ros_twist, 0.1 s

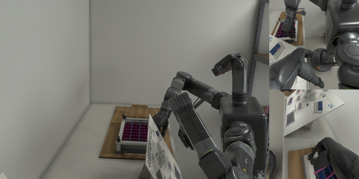R 379 21 95, 0 0 -100, 46 89 0, 11, tips 10 29 124, 16 66 126, 6 44 74, -10 40 66, -21 39 59. L 178 263 200, -58 5 -81, -34 89 30, 96, tips 15 12 123, 21 -106 124, 4 -106 125, -13 -107 122, -28 -104 102. Base. Camera 201 1240 659, 24 -94 -25, -97 -26 4

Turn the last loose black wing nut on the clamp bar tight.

right_twist: {linear: {x: 0.003, y: -0.001, z: 0.000}, angular: {x: 0.01, y: 0.00, z: -0.53}}
right_gripper: {position: 0.008}
right_thumb: {thumb_x: 0.000, thumb_y: 0.000, thumb_z: 0.000}
right_index: {index_x: 0.005, index_y: -0.010, index_z: -0.002}
right_middle: {middle_x: 0.000, middle_y: 0.000, middle_z: 0.000}
right_ring: {ring_x: 0.000, ring_y: 0.000, ring_z: 0.000}
right_little: {little_x: 0.000, little_y: 0.000, little_z: 0.000}
left_twist: {linear: {x: 0.000, y: 0.000, z: 0.000}, angular: {x: 0.00, y: 0.00, z: 0.00}}
left_gripper: {position: 0.096}
left_thumb: {thumb_x: 0.000, thumb_y: 0.000, thumb_z: 0.000}
left_index: {index_x: 0.000, index_y: 0.000, index_z: 0.000}
left_middle: {middle_x: 0.000, middle_y: 0.000, middle_z: 0.000}
left_ring: {ring_x: 0.000, ring_y: 0.000, ring_z: 0.000}
left_little: {little_x: 0.000, little_y: 0.000, little_z: 0.000}
cmd_vel: {linear: {x: 0.000, y: 0.000}, angular: {z: 0.00}}
